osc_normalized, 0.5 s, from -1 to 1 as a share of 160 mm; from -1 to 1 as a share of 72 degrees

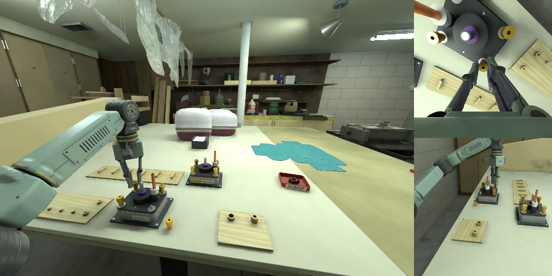R 747 44 92, 0 0 -100, -5 100 0, 17. Base. Camera 243 -35 377, 89 -36 -28, -37 -93 0

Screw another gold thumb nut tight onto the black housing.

[-0.003, 0.001, -0.001, 0.000, -0.001, -0.260, 0.80, 0.000, 0.000, 0.000]
